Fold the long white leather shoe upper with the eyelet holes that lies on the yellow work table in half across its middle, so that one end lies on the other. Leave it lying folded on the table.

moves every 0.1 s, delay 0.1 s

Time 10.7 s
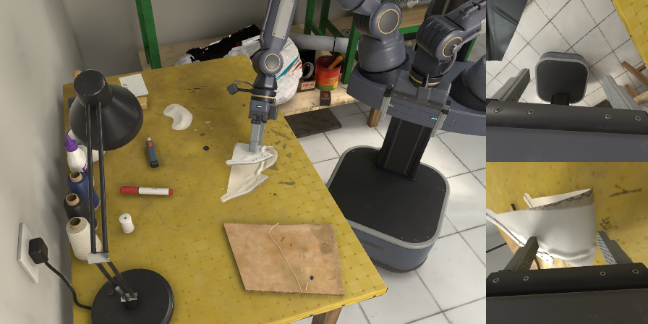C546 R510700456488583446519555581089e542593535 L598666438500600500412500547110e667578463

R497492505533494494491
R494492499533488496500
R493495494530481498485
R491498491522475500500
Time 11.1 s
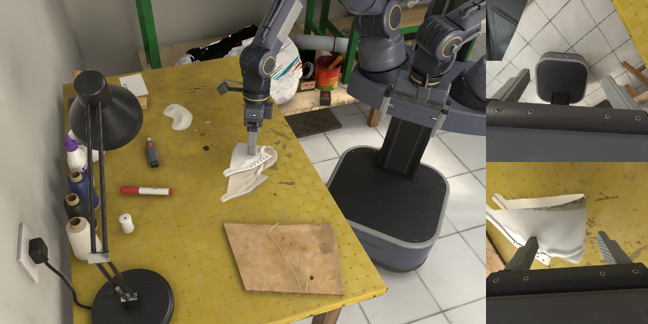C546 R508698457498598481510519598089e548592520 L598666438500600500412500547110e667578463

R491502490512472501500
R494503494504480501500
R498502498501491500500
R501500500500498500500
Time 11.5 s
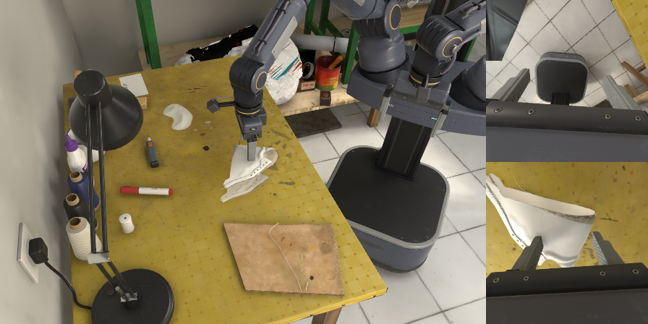C546 R504699454501600498478502598074e545600509 L598666438500600500412500547110e667578463

R501499500
hold
hold
hold
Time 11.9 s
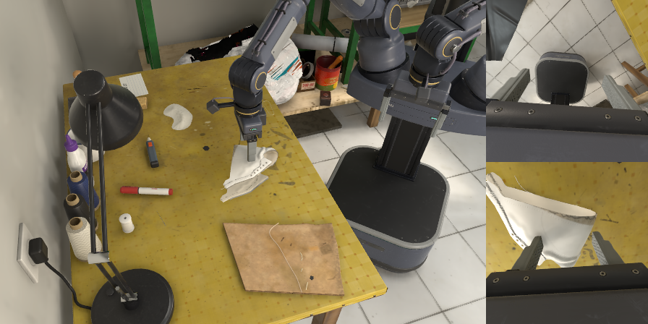C546 R504699454501600498478503598074e545600509 L598666438500600500412500547110e667578463

hold
R498509498497494500496
R496518496494489499495
R496523496492491498500
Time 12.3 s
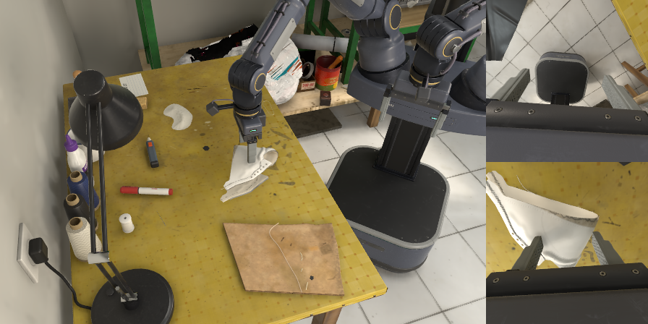C546 R503702453502600494471506595074e543603510 L598666438500600500412500547110e667578463

R499521497492495497492
R501518499493498498500
R501513501495500499503
R501508501
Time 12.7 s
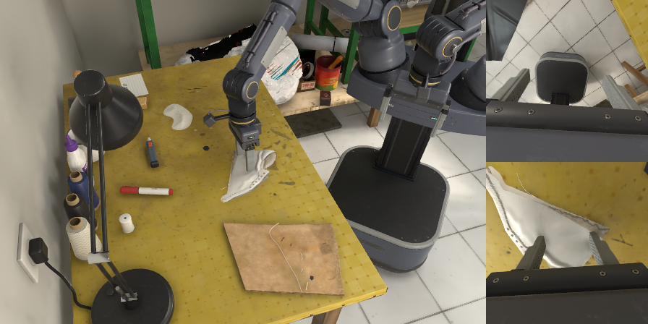C546 R503709452505599485467516593066e539606512 L598665438500600500412500547110e667578463

R502506502499500499500
hold
hold
R501506502
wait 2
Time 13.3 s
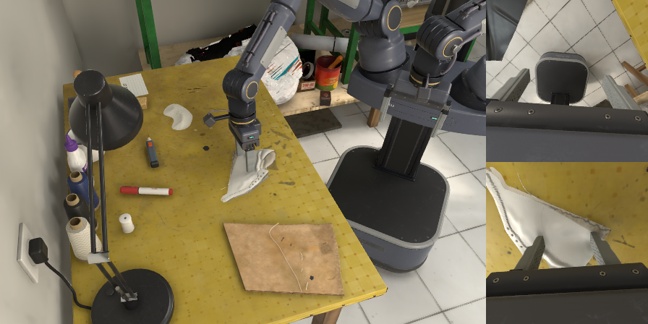C546 R503709452505599485467516593068e539606512 L598666438500600500412500547110e667578463

hold
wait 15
R502498502505500502497
R503489502512503504504
R506482501515516504500
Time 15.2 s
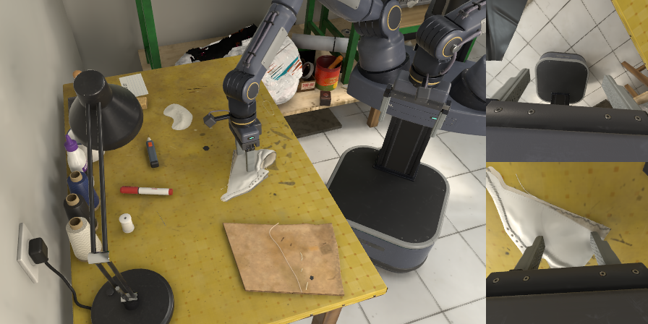C546 R503708452503600493468508594069e541606508 L598666438500600500412500547110e667578463

R509481502516530503505
R512485502514537502500 L502499501
R513491500510539501504
R513496498505541500500
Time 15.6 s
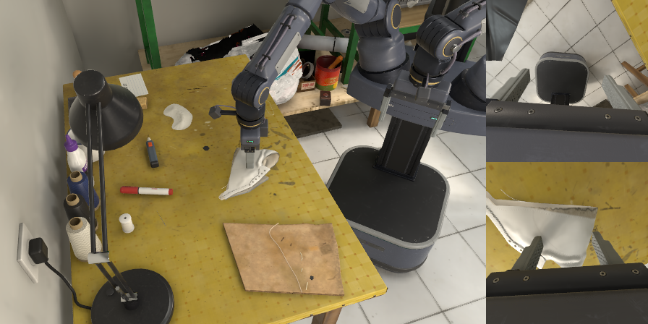C546 R507702452502599512516488598074e549605499 L598665438500600500412500547110e667578463

R513499495501541500500
R511503495494536503500
R509508497489528507500
R505513500486517510500
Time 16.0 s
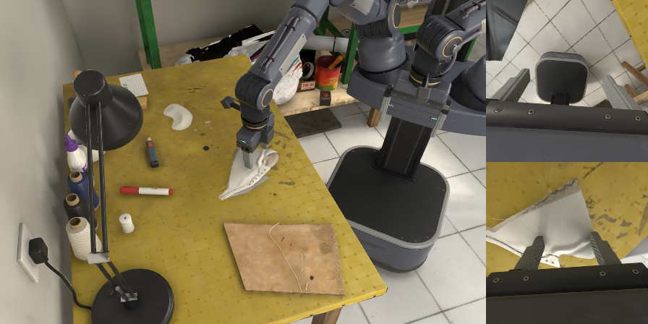C546 R511704450503600504561495579069e552602498 L598665438500600500412500547110e667578463

R502516500485508512497
R500516500489502509500
R501513500493500506500
R501509500497499503500
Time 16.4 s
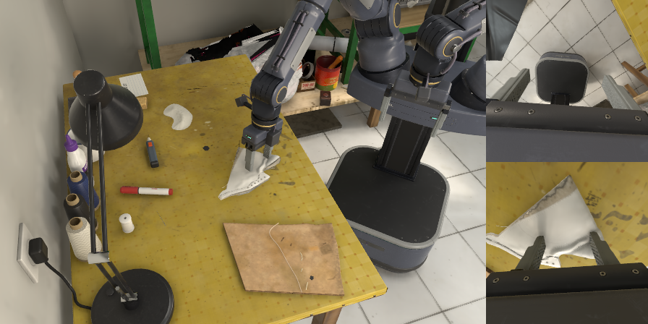C546 R511709450490599488566516573066e554597501 L599665438500600500412500547110e667578463

R501507501499499501503
R501506502
hold
hold
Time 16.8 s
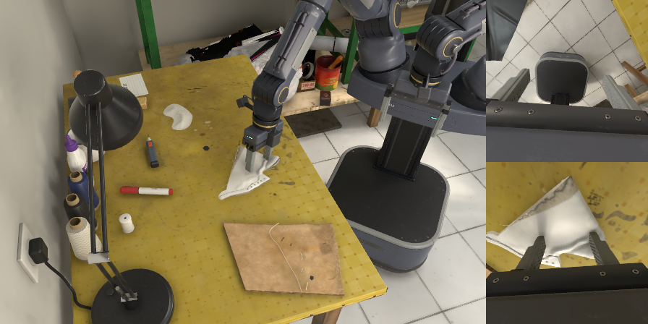C546 R511709450489599487566517573068e554597501 L599666438500600500412500547110e667578463

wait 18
R501498503
R501489503e501495507
R499475502501498500500e502490511
R498463502502497499514
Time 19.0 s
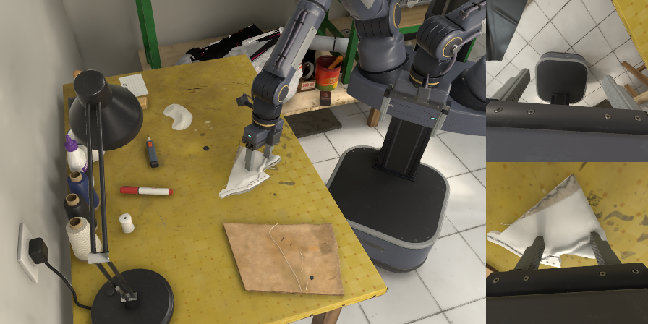C546 R511706450490599488566516573069e555595504 L598666438500600500412500547110e667578463

R496463502503494498500
R495469502504492497500
R495475503505491496500
R495473503505491496527
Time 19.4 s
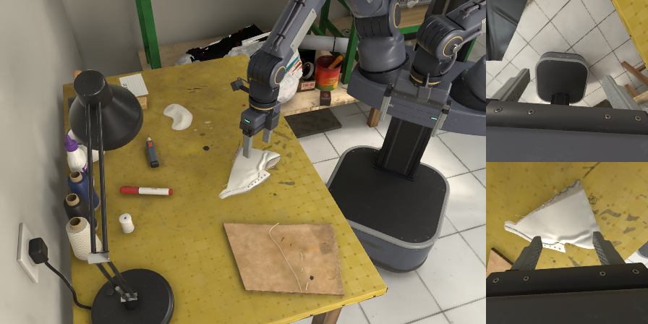C546 R510694451493599491561511579083e555592507 L598665438500600500412500547110e667578463

R494470506506492496500
R494468508506493497500
R497479506504495498500
R500491502
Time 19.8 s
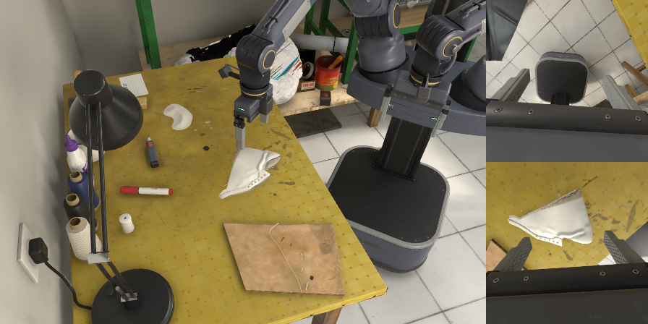C546 R507681454499600499551501586110e554592509 L598665438500600500412500547110e667578463

hold
hold
R501500501
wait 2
R502499501
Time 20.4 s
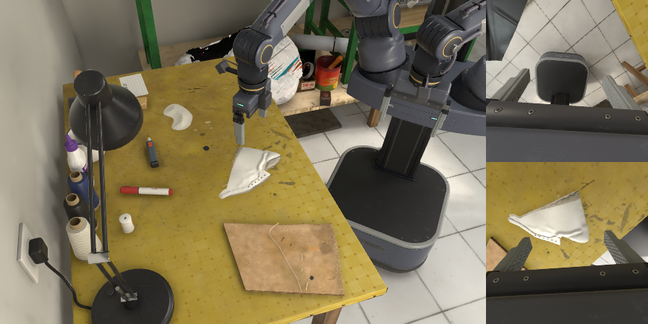C546 R507680454500600500550500587110e554592509 L598665438500600500412500547110e667578463

hold
hold
hold
hold
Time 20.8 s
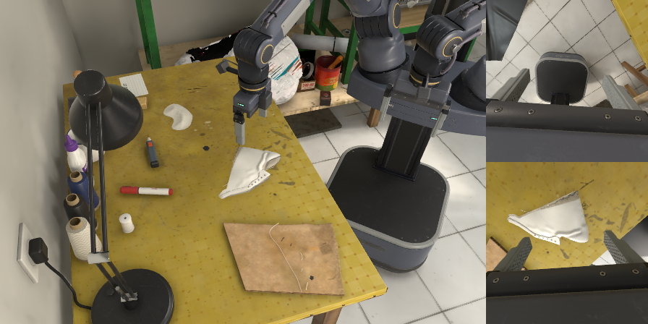C546 R507680454500600500550500587110e554592509 L598665438500600500412500547110e667578463

hold
hold
hold
hold
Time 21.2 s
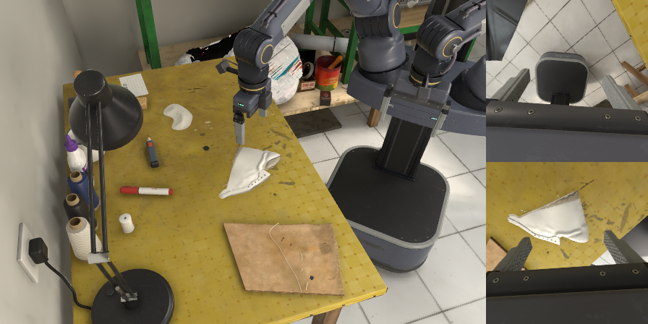C546 R507680454500600500550500587110e554592509 L598665438500600500412500547110e667578463

hold
hold
hold
hold
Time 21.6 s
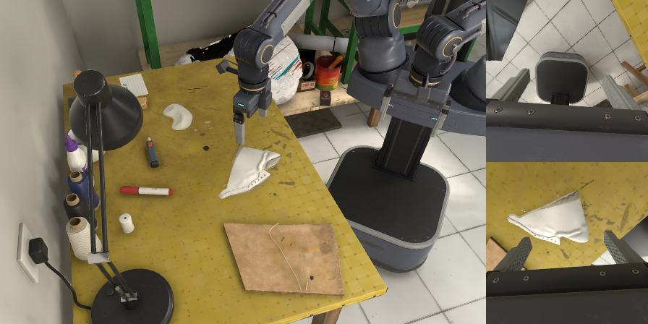C546 R507680454500600500550500587110e554592509 L598665438500600500412500547110e667578463

done
